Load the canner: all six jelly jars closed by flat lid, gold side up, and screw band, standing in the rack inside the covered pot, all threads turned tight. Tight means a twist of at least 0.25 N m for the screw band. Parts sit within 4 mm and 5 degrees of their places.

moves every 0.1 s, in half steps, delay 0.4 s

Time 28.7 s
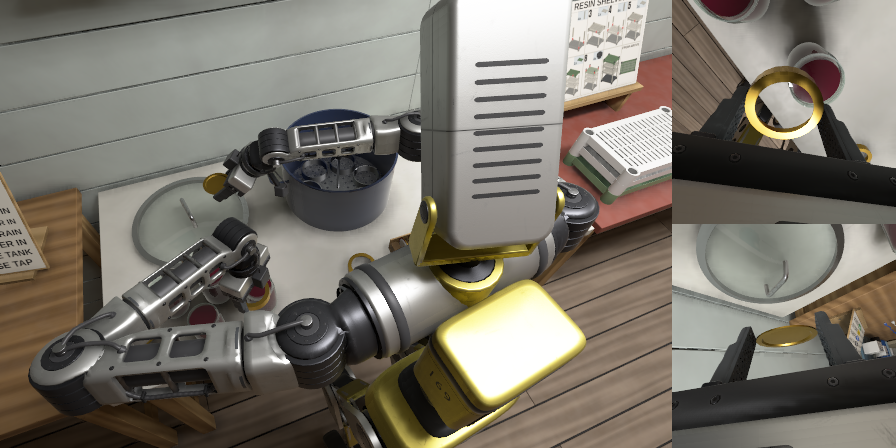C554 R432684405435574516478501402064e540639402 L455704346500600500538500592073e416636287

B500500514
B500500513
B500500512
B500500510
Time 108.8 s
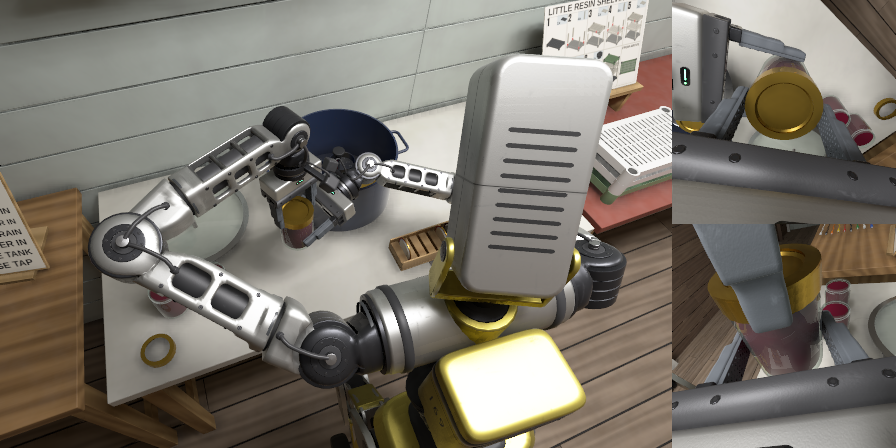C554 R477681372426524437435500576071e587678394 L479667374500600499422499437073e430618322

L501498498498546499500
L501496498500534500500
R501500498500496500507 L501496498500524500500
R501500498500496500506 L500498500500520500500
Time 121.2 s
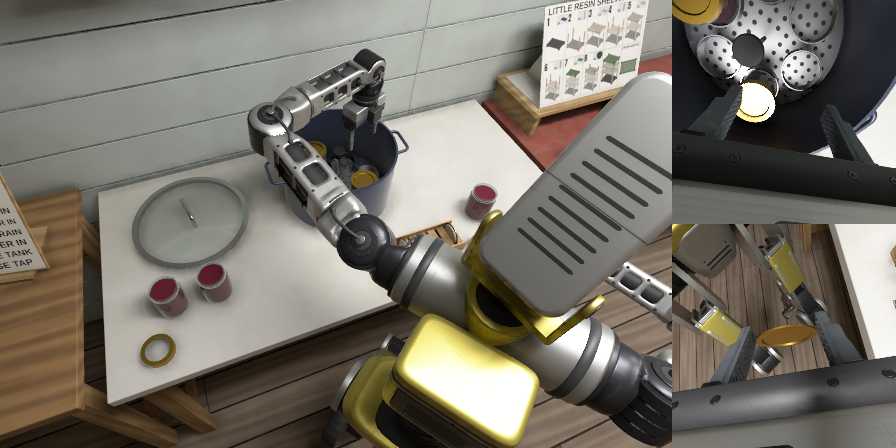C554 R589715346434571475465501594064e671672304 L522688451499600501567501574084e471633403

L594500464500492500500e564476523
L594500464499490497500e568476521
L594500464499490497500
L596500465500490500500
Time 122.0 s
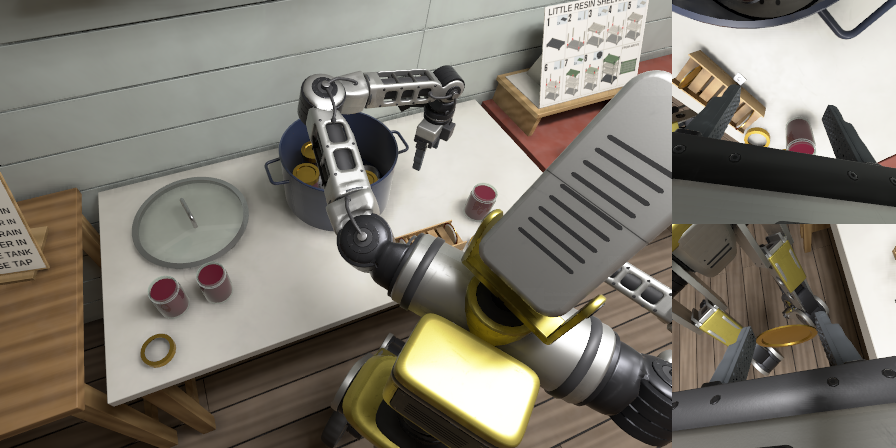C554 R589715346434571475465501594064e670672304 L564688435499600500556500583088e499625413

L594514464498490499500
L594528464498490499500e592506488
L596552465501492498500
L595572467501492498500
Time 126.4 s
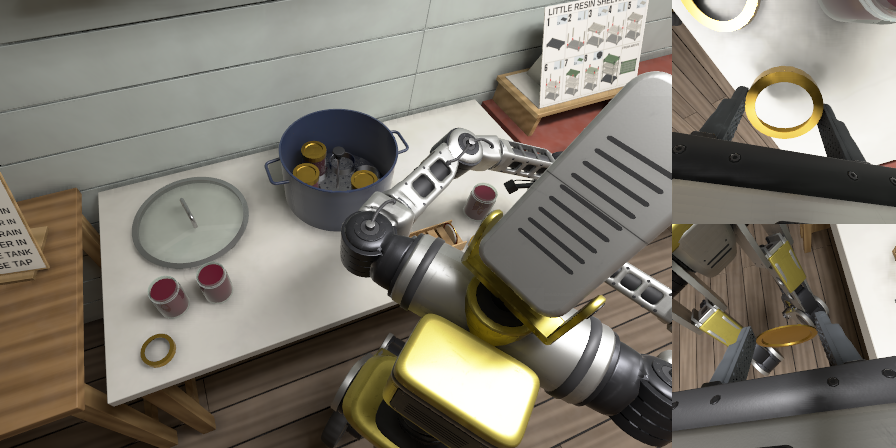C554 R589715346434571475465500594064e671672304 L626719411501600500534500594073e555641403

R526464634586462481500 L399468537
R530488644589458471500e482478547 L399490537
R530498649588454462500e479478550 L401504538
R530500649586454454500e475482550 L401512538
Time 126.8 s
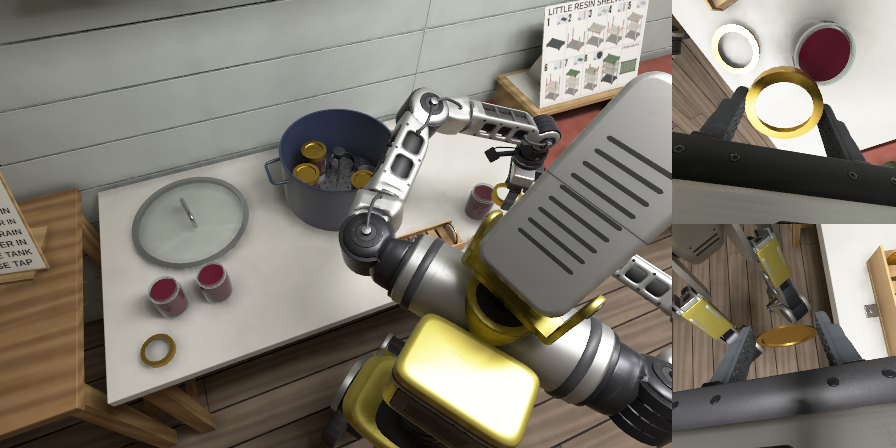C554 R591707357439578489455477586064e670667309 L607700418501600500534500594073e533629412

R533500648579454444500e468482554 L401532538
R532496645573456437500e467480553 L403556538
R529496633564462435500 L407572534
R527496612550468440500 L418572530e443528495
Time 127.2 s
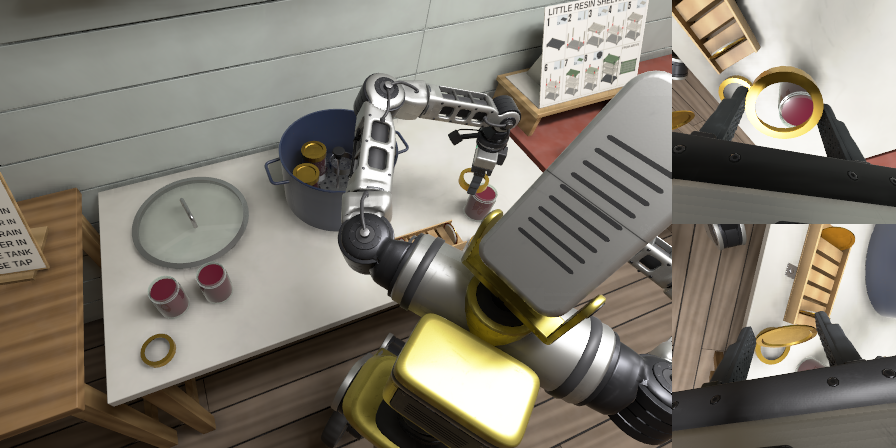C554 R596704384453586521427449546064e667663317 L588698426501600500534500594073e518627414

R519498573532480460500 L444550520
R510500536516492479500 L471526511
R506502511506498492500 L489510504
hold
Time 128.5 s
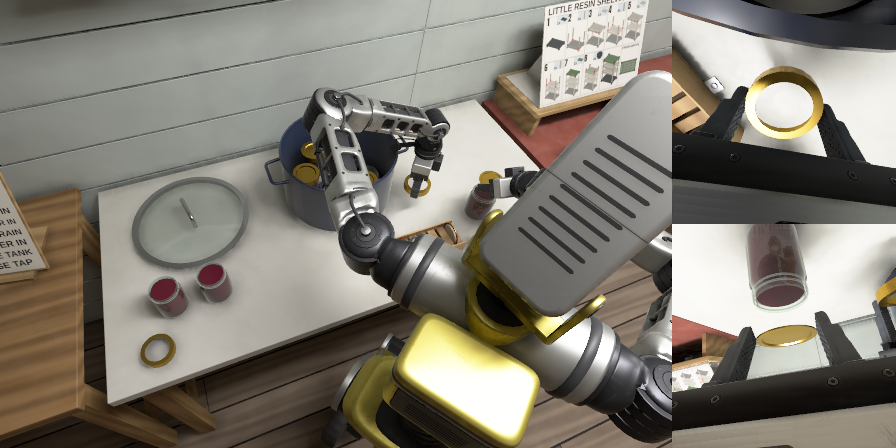C554 R605704426489576564401500483064e656657334 L558716437500600500534500594073e495635414

R500528500
R500514500
R498506499
R500502500
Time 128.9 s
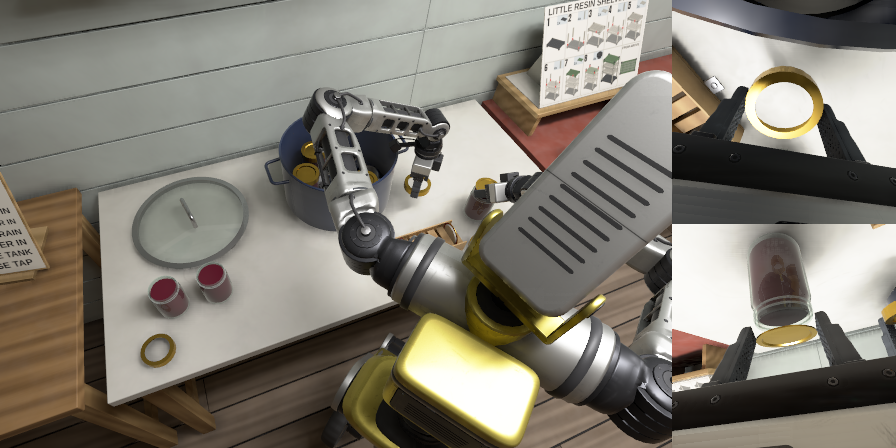C554 R605711426489578562401500483064e654660334 L558716437500600500534500594073e495635414

hold
hold
R500498500500500500514
hold
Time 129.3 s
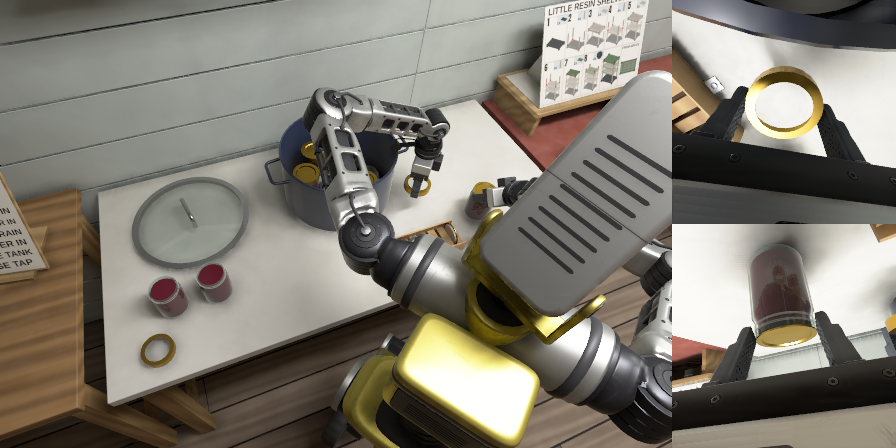C554 R605714426489577562401500483064e654662334 L558716437500600500534500594073e495635414

hold
R502498496 L505494498
R506488487 L526474497500498500500
R515478472500500500518 L550452492500494500500
R530482441 L581450487499490502500
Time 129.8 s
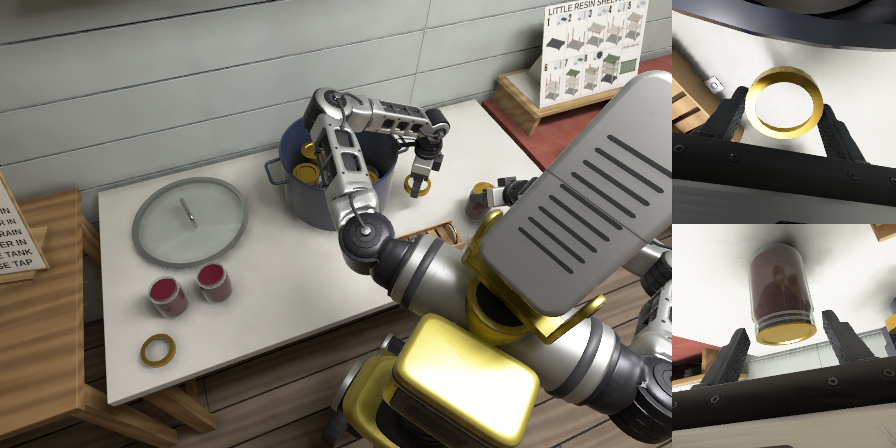C554 R605714426489578562401500483078e654662334 L558716437500600500534500594073e495635414

R542494414 L607462484501488503500
R551500400 L622480480502486501500
R552504398 L624494481501486498500
R541514417 L614502483501486498500
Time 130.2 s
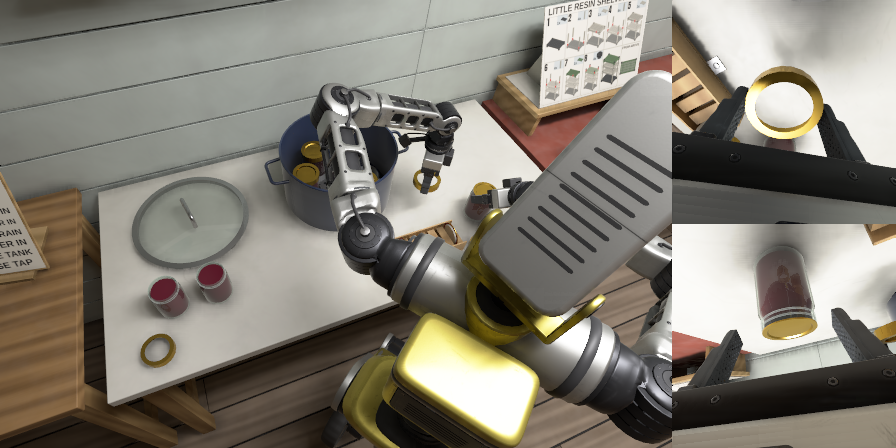C554 R608711419489577562401500483096e660660329 L569708435500600499530501595073e503632415

R526524444 L600502485501488498500
R511520472 L567502489501492498500
R504510491 L533500496
L511500501
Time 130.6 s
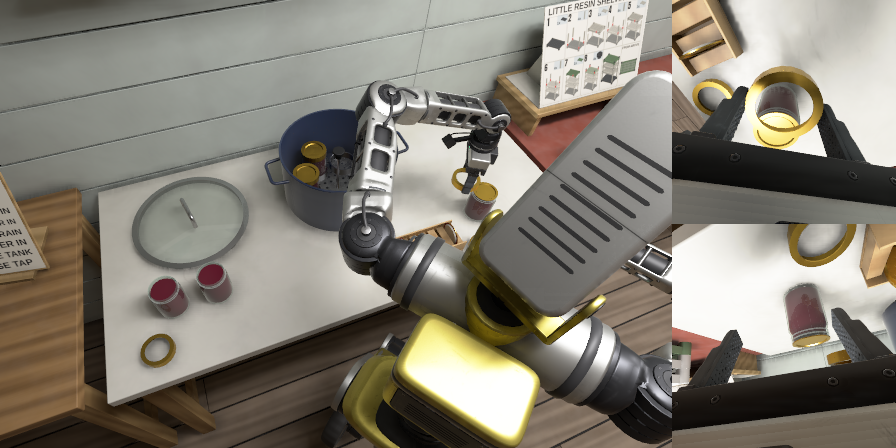C554 R618711400489577563401500483096e670660314 L592705431499600500521500598073e522632415

L502500501500500500500
L500500500
hold
L500502500
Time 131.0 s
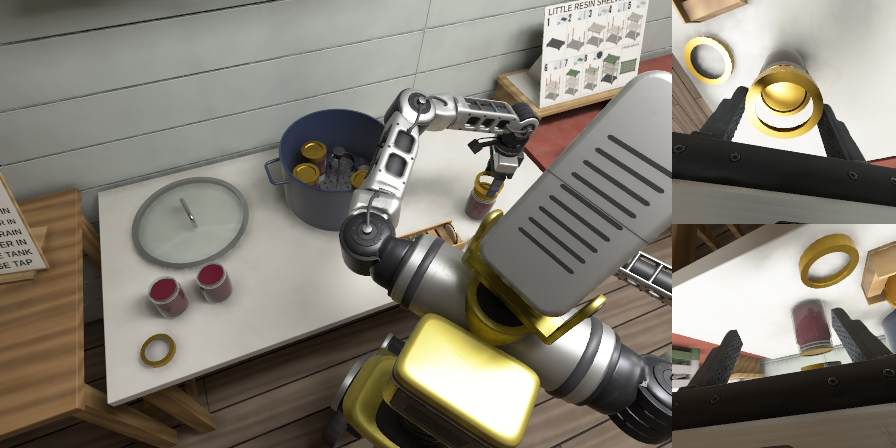C554 R620714395489577562401500483096e673661307 L605705429500600500516500599073e537634412

L500506500
L500514500
L500528500e507508499
L500540500
L502534501
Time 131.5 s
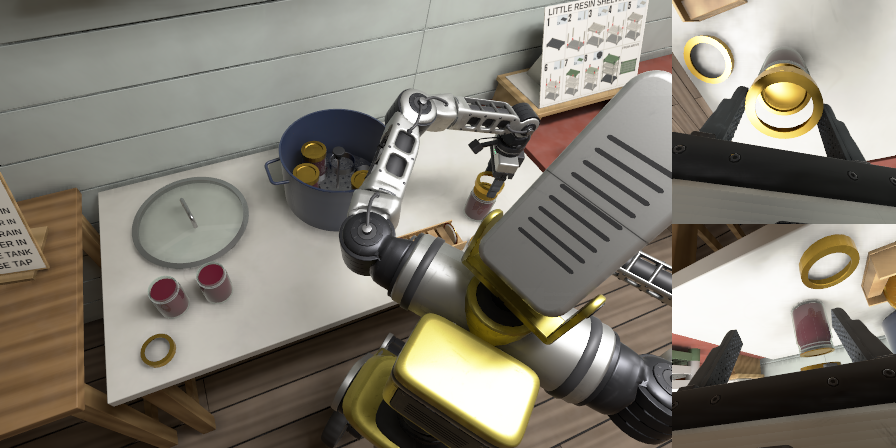C554 R620714395489578562401500483096e673661307 L605706429500600500516500599073e537634412

L500522500
L500510500
hold
hold
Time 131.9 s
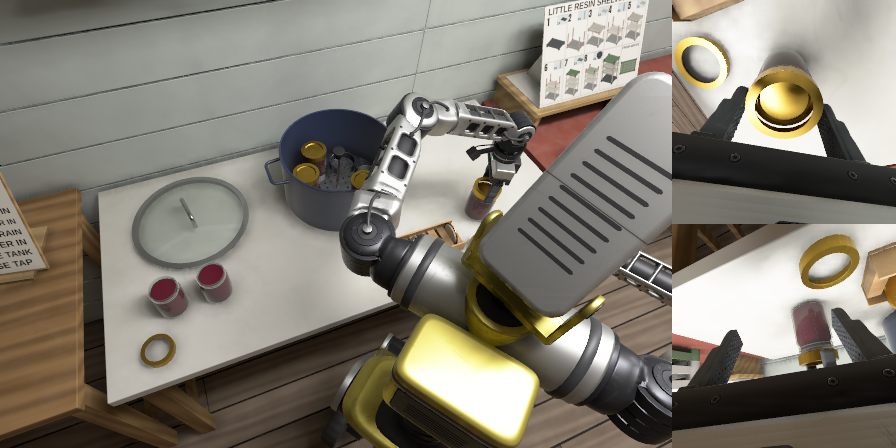C554 R620714395489578562401500483096e673661307 L605712429499600500516500599073e538636412

L500506500500508500500
L500506500500520500500
L500506500500546500500
L500506500500572500500
L500506500502592501500
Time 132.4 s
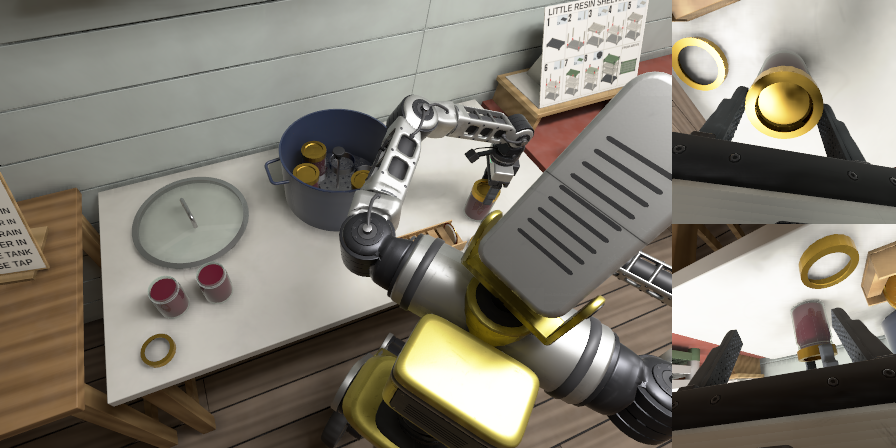C554 R620714395489577562401500483096e673661307 L605713429500600500516500599073e538638412

L500506500502602501500
L500506500500606500500
L498506499500608500500
L498506499500608500500
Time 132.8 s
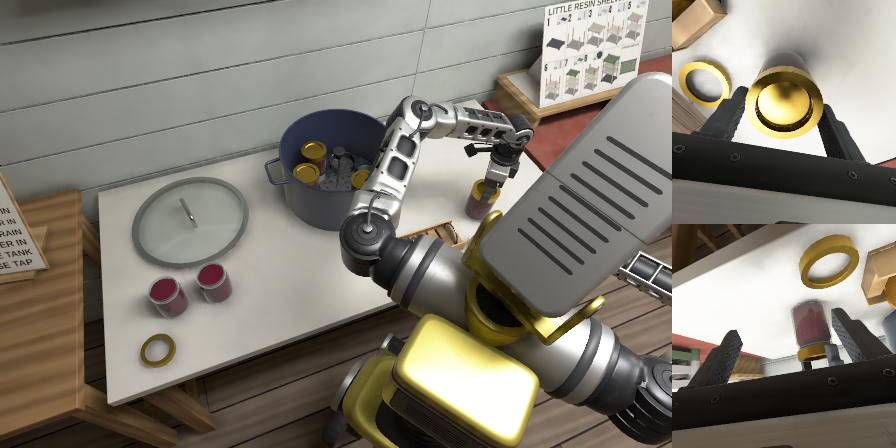C554 R620714395489578562401500483096e673661307 L605713429500600500547500588073e538639412

L498506499500608500500
L498506499500610500500
L500506500500608500500
L500506500500608500500e500500500
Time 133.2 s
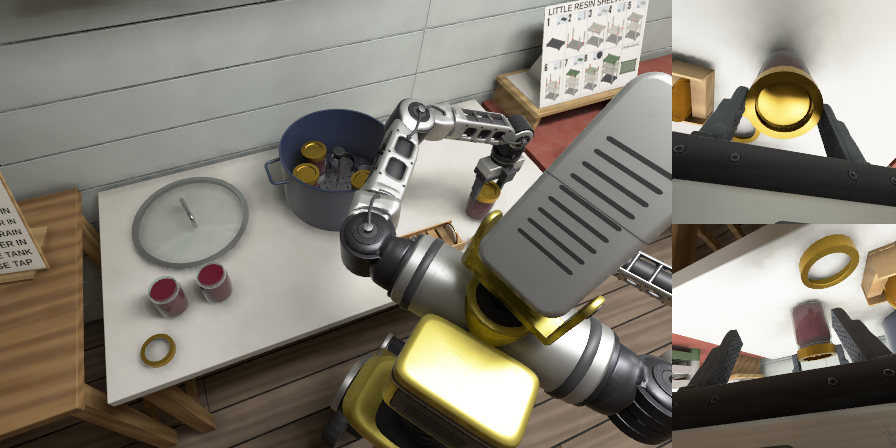C554 R620714395489578562401500483096e673661307 L605714429500600501598500520073e537641412

L500506500500608500500
L500506500500608500500
L498506499500608500500
L498506499500608500500
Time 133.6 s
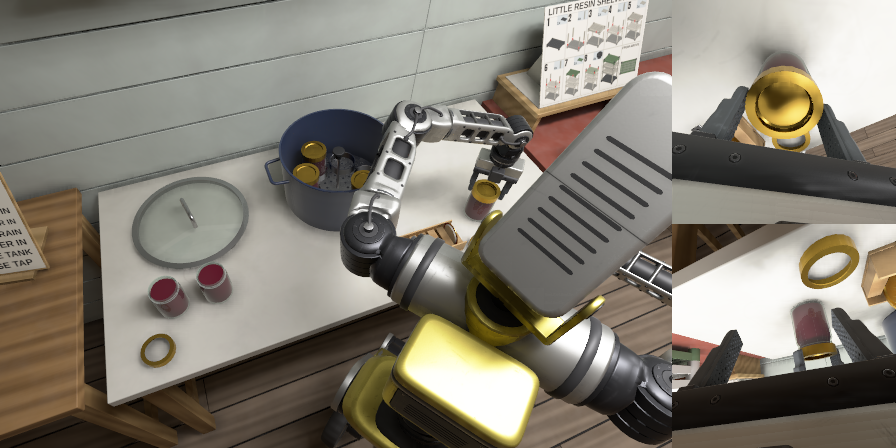C554 R620714395489578562401500483096e673661307 L605714429500600501582500443073e536642413

L499506502499608502500
L499506502499608502500
L497506501500608500500
L498506499500608500500
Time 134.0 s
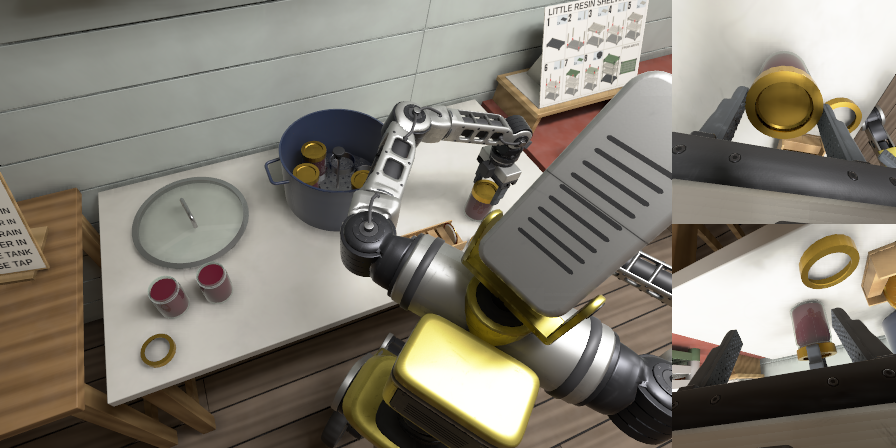C554 R620714395489578562401500483096e673661307 L605714429501600500516500401073e536643413

L498506499500608500500
L500506500499608502500
L499506502499608502500
L499506502500608500500
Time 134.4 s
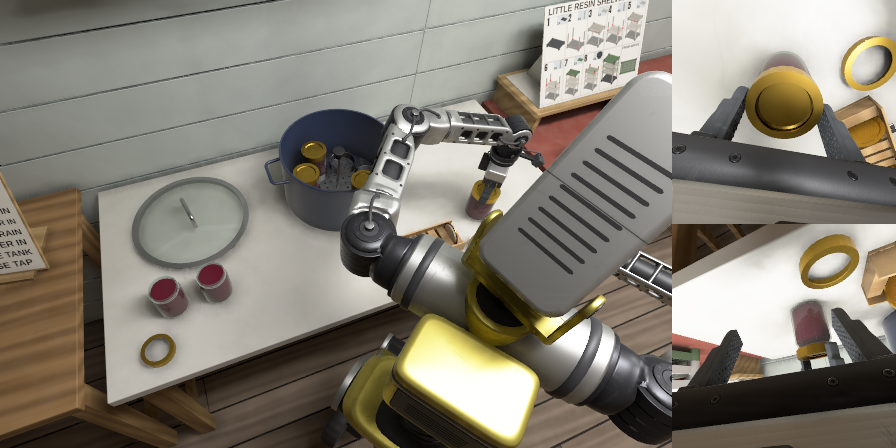C554 R620714395489578562401500483096e673661307 L605714429501600500448500414073e536644413

L498504499500608500500
L498504499500608500500
L498504499500608500500e502496501
L499504502499600502500
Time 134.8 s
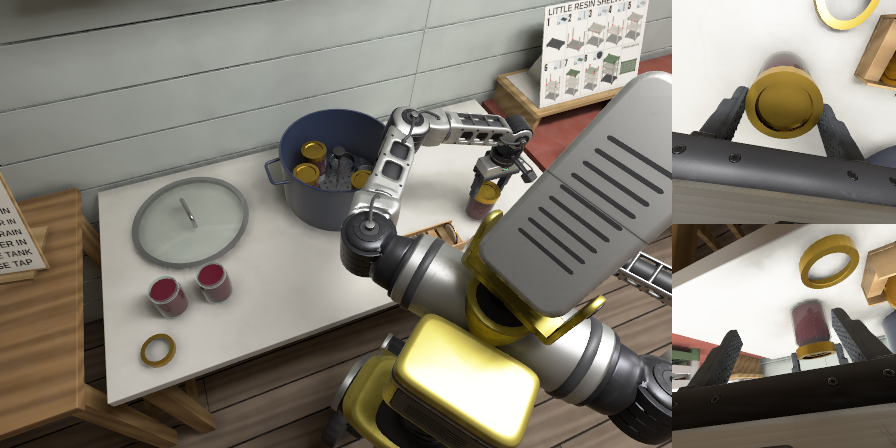C554 R620714395489578562401500483096e673661307 L605714429500600499401500488073e536646413

L499504502499586502500
L499504502500558500500
L498504499500530500500
L498504499500512500500
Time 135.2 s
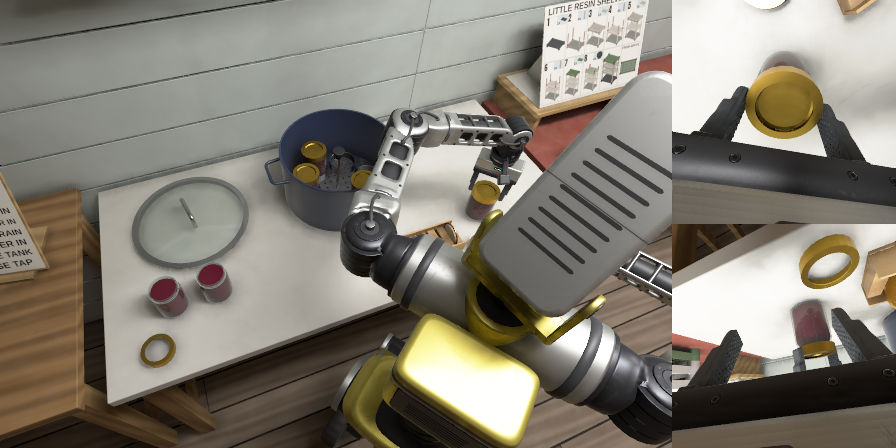C554 R620714395489578562401500483096e673661307 L605715429500600500417500555073e536646413

hold
hold
R500500500 L498496499
L498482499
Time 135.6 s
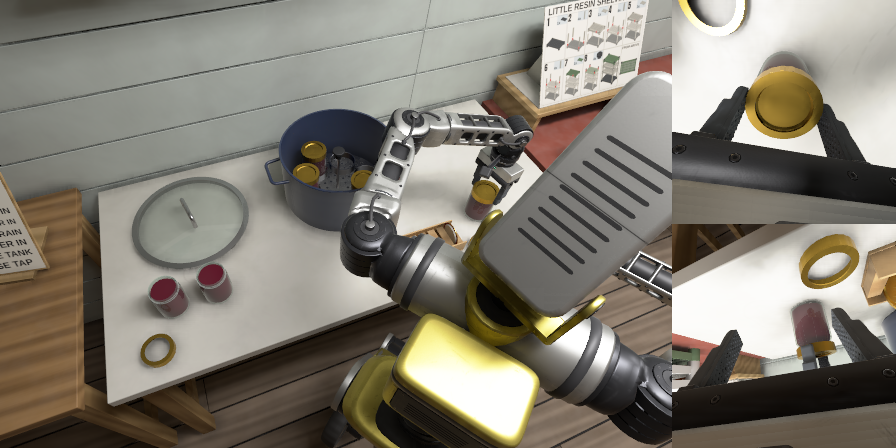C554 R620714395489578562401500483096e673661307 L605715429500600500449500586073e536646413

L500446500500498500500
L502408501500494500500
L501386498503476499500
L497376496502454501500
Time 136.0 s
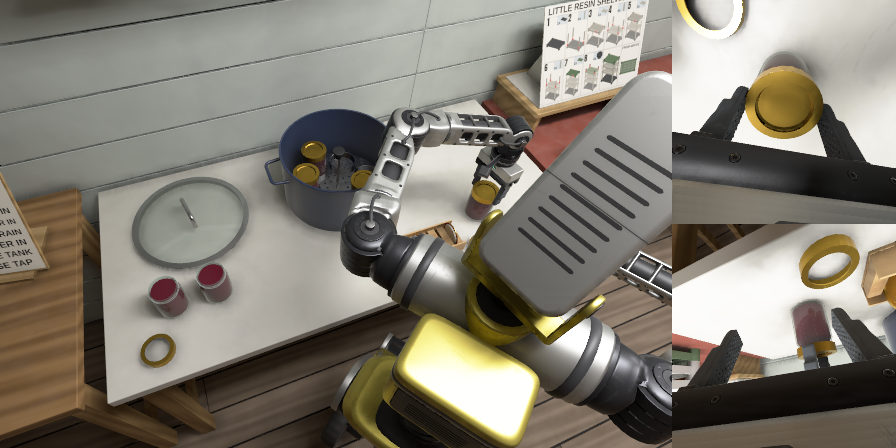C554 R620714395489578562401500483096e673661307 L605715429499600499451500587073e536646413

L495370496500428500500
L495376496501408498500
R500498500499502502500 L494396495501400498500
R498496504498506508500 L494420495500398500500e500454487
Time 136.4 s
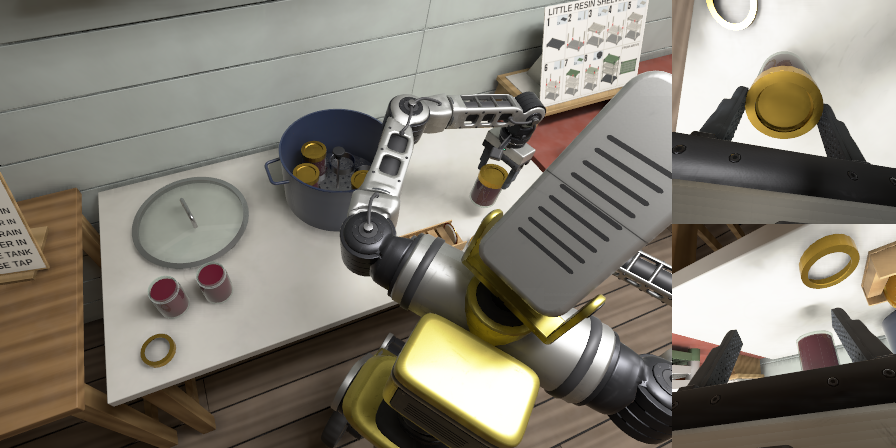C554 R620714395489578562401500483096e673661307 L605695429499600500440499580073e535638413

R497484512497516530500 L494452495500396500500e496466489
R496472518493528552500 L493478497502396501500e492478494
R494460526488540574500 L493494497500396500500e490486498
R492452532481548588500 L494498495501396498500
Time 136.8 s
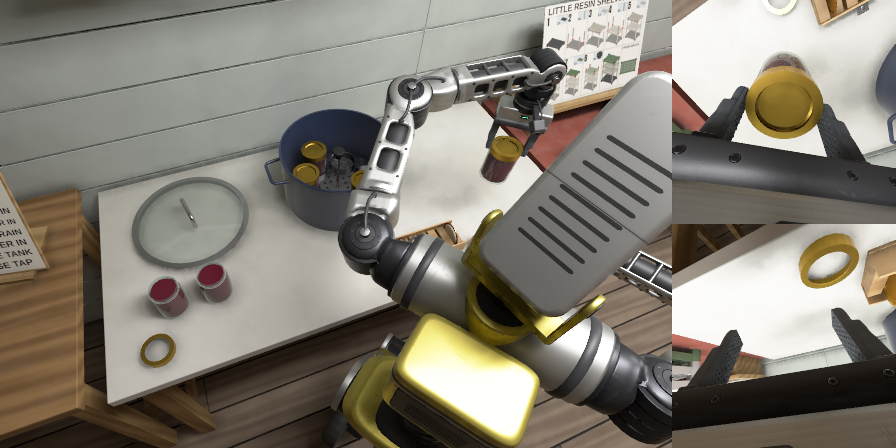C554 R620714395489578562401498484096e673661307 L603671428500600500403500523073e534626411

R492448532472548593500 L494498495501398498500
R493444534465544594500 L491496496500398500500
R491446533457542592500 L493496497500396500500
R492446532451538592500 L493496497500396500500
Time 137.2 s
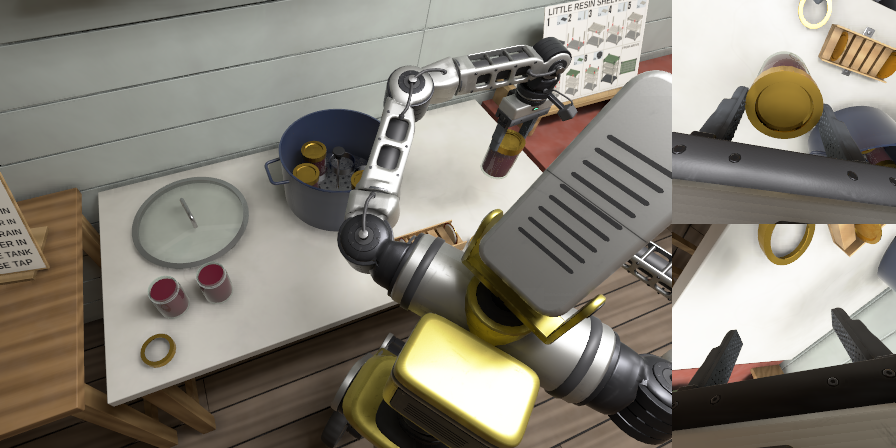C554 R619706401467571561416448515096e673663304 L602667427500600500420500440073e532620409

R492444532445532589500 L492496494500398500500e492482494
R494444532440528587500 L494498495500402500500e492482494
R493444530432524583500 L495496496501420498500e493486497
R493444530430518580500 L495498497500442500500
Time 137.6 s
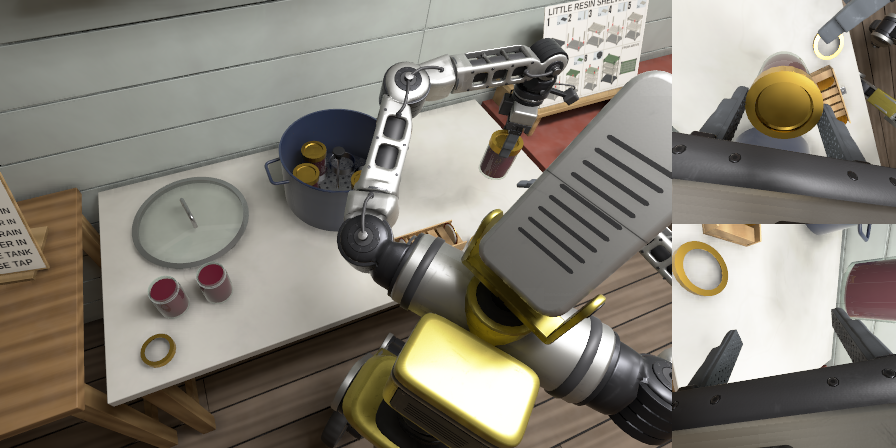C554 R618695407443559557469420552096e672665306 L600667426500600500476500403073e531618409

R488450530435512569500 L496496498500468500500
R480464528445506556500 L500496500500488500500
R457484531464502534500 L501496498502496501500
R436504534482502516500
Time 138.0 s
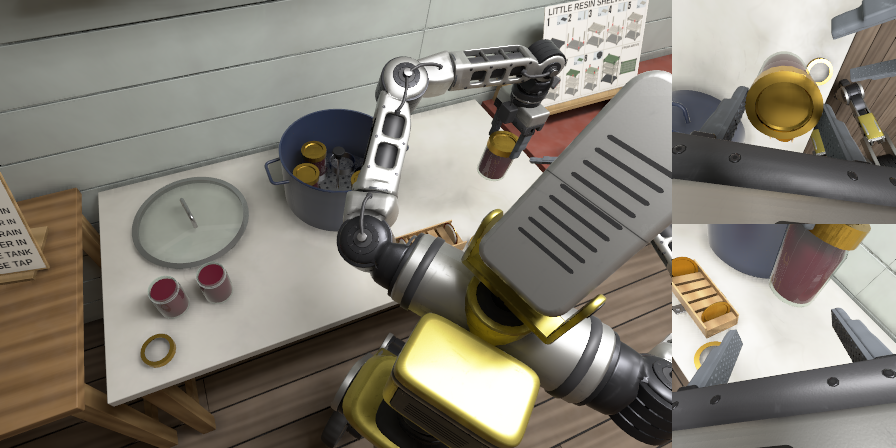C554 R616682415419537546532462587096e665667318 L599667425500600500545500411073e528615408

R425516533 L500498500500500500500
R428520531
R450516521
R473508510500500500473
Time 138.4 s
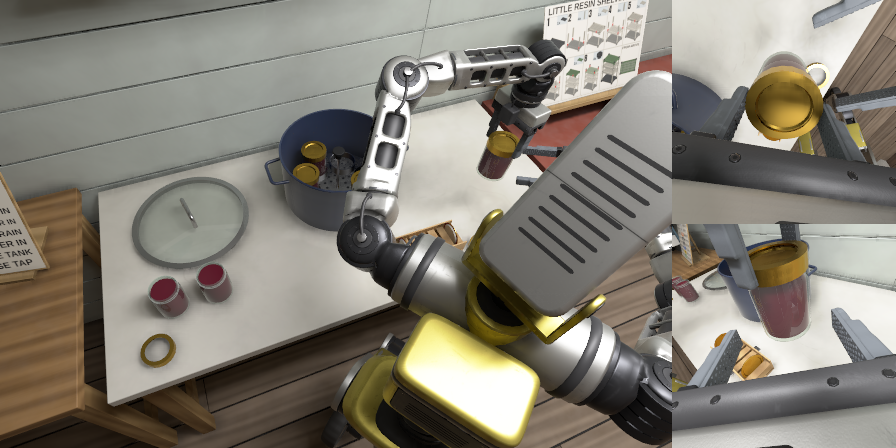C554 R607678422411525539540500592096e657667329 L599667425500600501550501414073e529614408

R492502503
R497500501
hold
R500500500501500498496 L499496497
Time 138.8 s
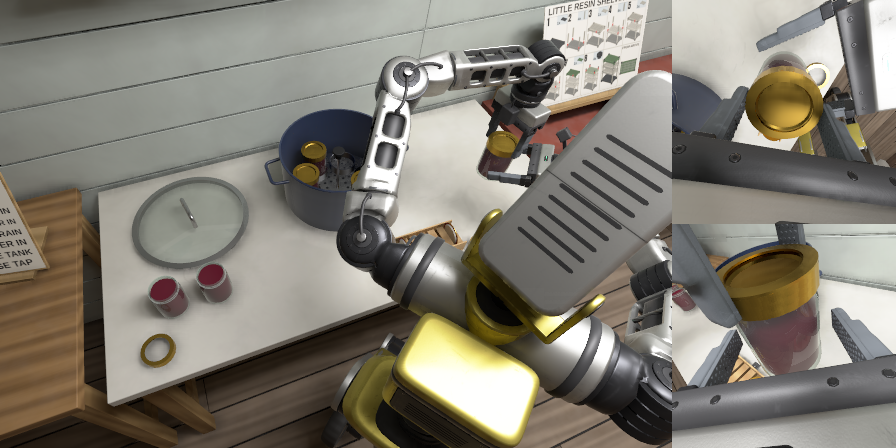C554 R597681427411524539540501592096e652669333 L599667426500600500550500414073e529615408

hold
hold
hold
L501496498500508500500
L501496498500518500500
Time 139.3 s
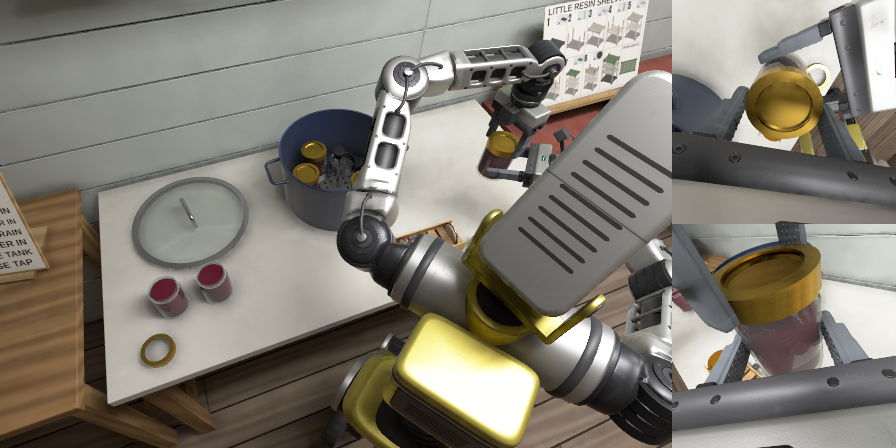C554 R596681427411525539540500592071e651669334 L599667426500600501550501414073e528615408

R500500500500500500500 L498496499497542501500
L498496499497568501500
L498496499500588500500
L500496500500598500500
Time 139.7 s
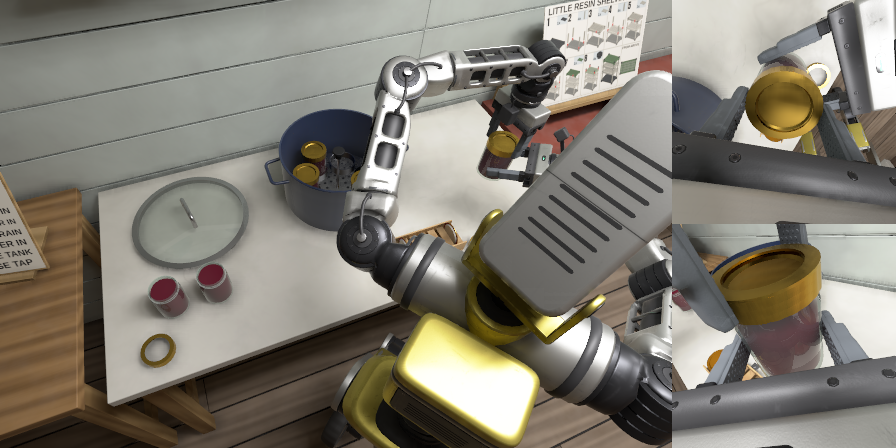C554 R596681427411525539540500592071e652669334 L599667425500600501545501411073e528615408

L500498500497602501500e501508503
R500502500 L500498500497604501500
L499496497497604501500
L499496497497604501500
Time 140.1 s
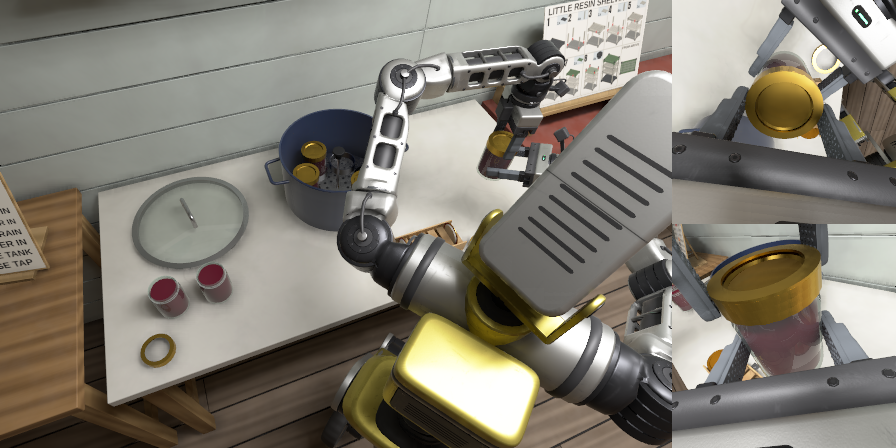C554 R596681427411525539540500592071e651669334 L599667426500600501484501401073e528618409

L501496498497604501500
L501496498497604501500
L501496498499604502500
L499496497500602500500e502504501
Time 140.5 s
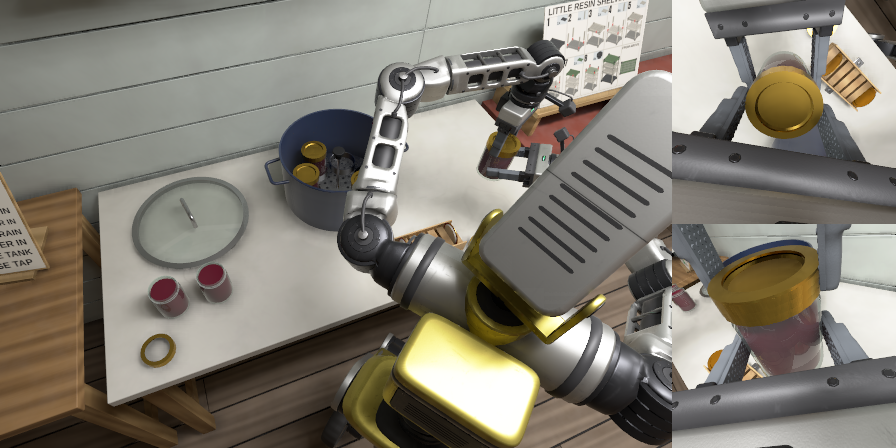C554 R596681427411524539540500592071e651669334 L599667426500600500419500441073e529620410

L499496497497596501500
L501494498497588501500
L501496498500568500500
L499496497500548500500
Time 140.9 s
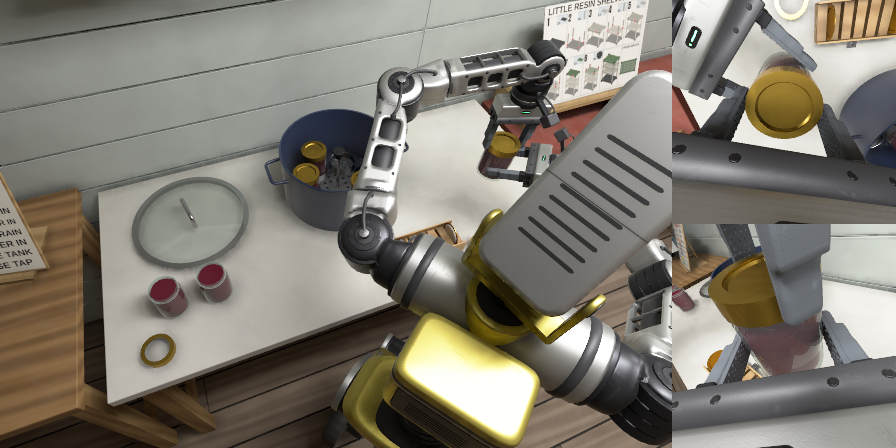C554 R596681427411524539540500592071e651669334 L599667426500600500401500515073e529622411

L498496499500532500500
L500496500500522500500
L500496500500520500500
L501496498500520500500
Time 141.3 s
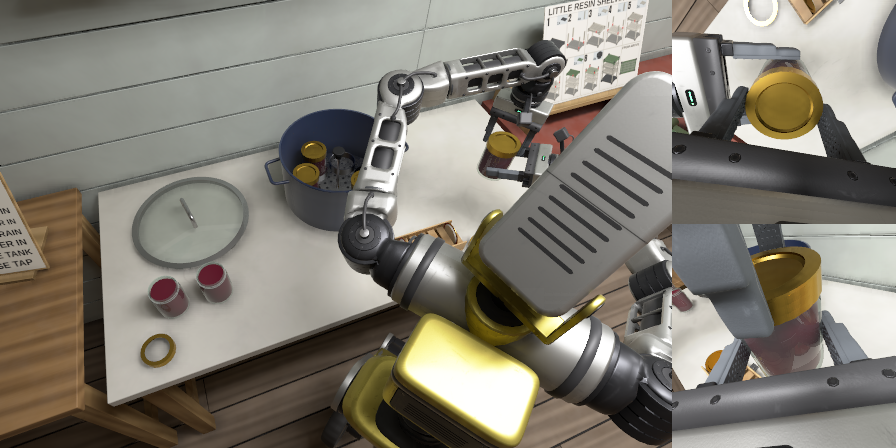C554 R596681427412525540541500591070e652669333 L599667426500600500419500558074e530624411

L500496500500514500500
L501496498500512500500
hold
hold
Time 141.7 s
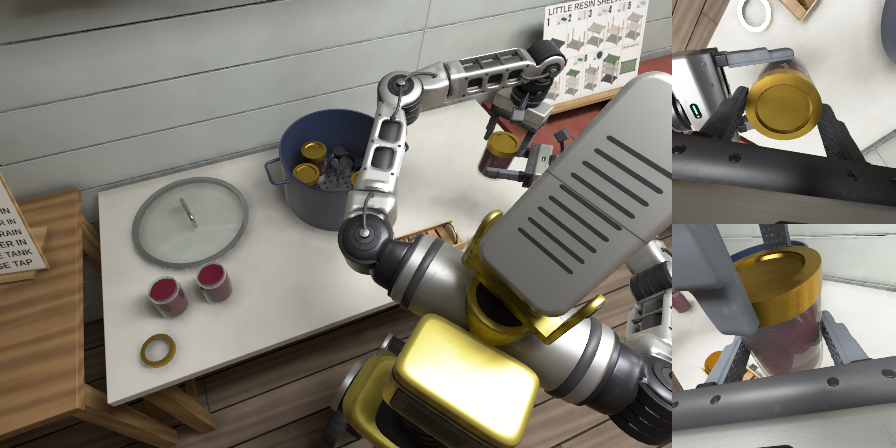C554 R596681427412525541543500590071e652669333 L599667426500600499429500570073e530624411

L498496499500508500500
hold
R497500496500494500524
R500498496
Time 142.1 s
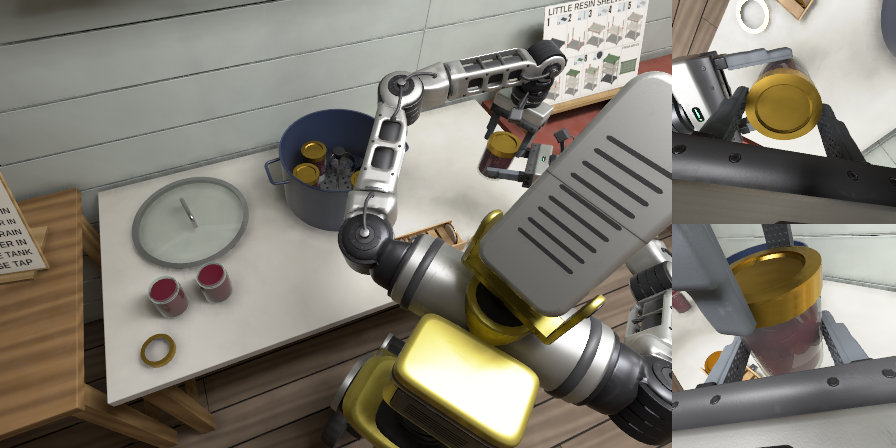C554 R596681427412525541542500591071e652669333 L599667426499600499431500572073e530624411

hold
L500498500502498501500
R506498496
R519494491 L500496500500498500500
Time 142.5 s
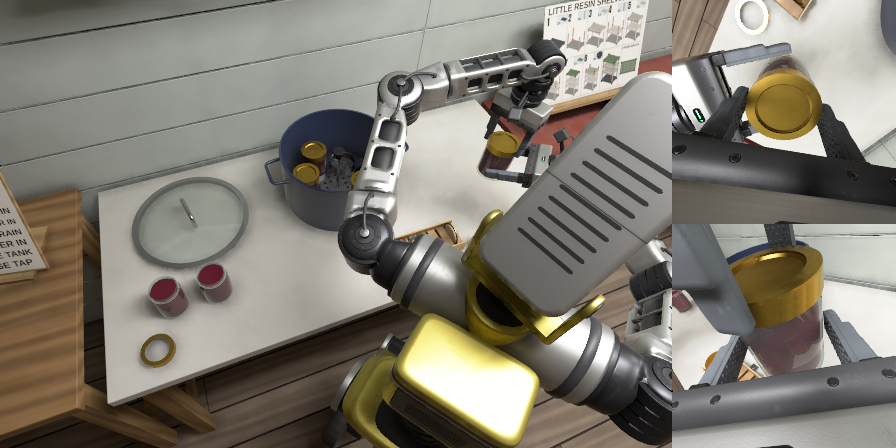C554 R596681427412525540541500591095e652669333 L599667426499600499433500574073e530624411

R541488484 L500496500500496500500
R563484474
R561484469499498497500 L486496507501484498500
R539490469500492491500 L466496517501462498500
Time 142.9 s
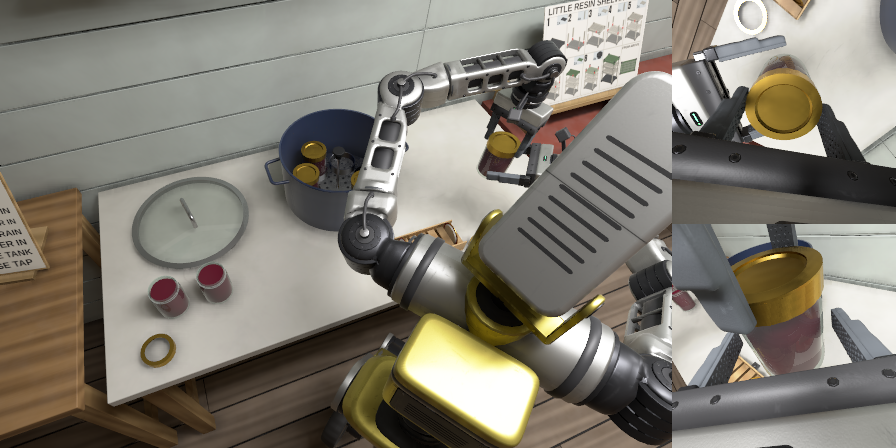C554 R597681426411525539540500592095e652669333 L599667426499600500433499574073e530624411

R498514471501478478480 L439496531500436500500e446492508
R458548467501462465500 L419498542500410500500e430490507
R434580462500450458500 L406496549500396500500e419496504
R426602461499442455500 L400496553500392500500e419498500
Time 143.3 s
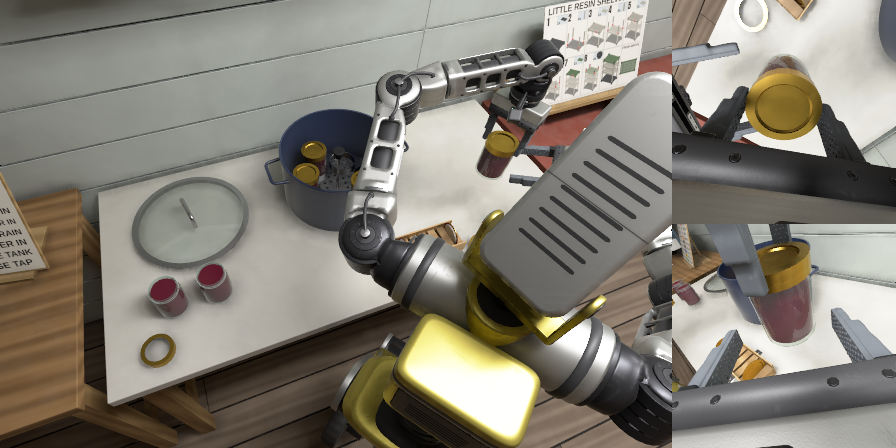C554 R610677420411527537538499593095e658666328 L596667427500600500422500563073e526624412

R428610460497440459500 L400496553500390500500
R431606459495440463500 L401496551502388501500
R445586466496450470500 L402496549502388501500
R464556479499466479500 L401496551503390499500
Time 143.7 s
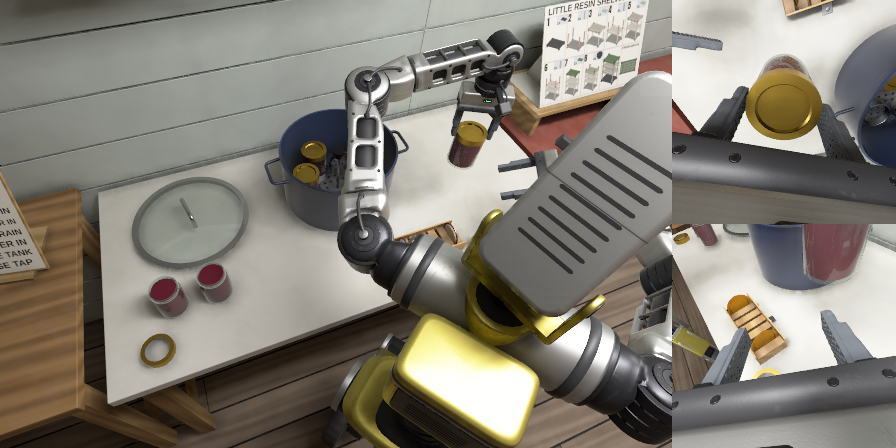C554 R597693412415553505502493600075e650663337 L576667438500600500400500494073e510623413

R482530487498482490500 L401496551501390498500
L401496551500388500500e449504485
R498502499501500498500 L401496551500388500500e457500484
L404494550502390501500
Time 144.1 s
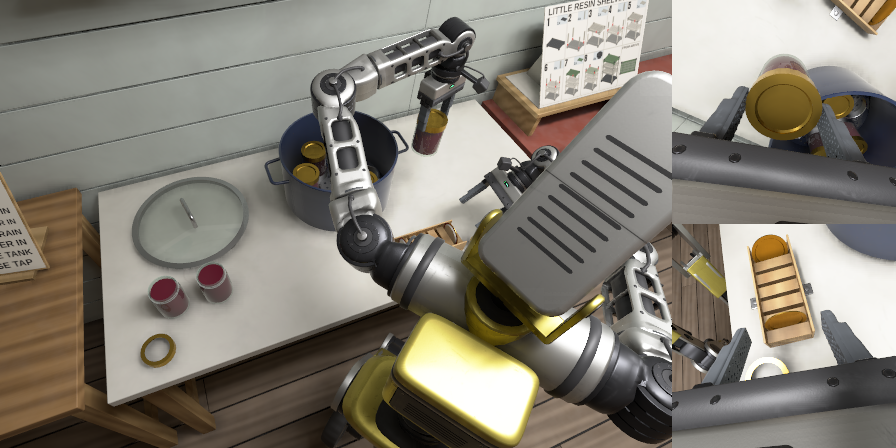C554 R586711406431569477467498594075e635663346 L557667448500600500431500428073e498624412

L401496551502390501500
L401496551500390500500
L405496548501394498500
L413496545503402499500
